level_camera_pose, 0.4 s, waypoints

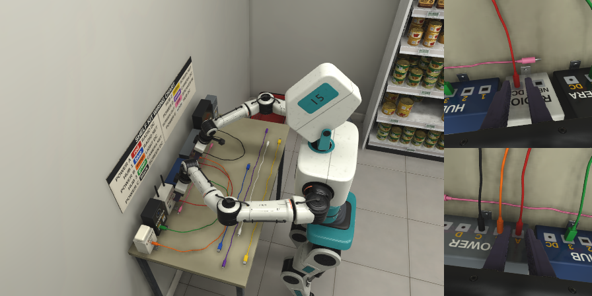R -220 1358 1240, -34 93 12, -34 0 -94, 27. L -294 1353 996, -34 93 10, -27 0 -96, 27. Base. Camera 1431, -5 72 69, 100 6 0
R445840560466593512466500406027 L426838499466593510473500404027 B500500500

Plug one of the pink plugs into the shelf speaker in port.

R450832565467593518445496417032 L434831491464593500500500400032
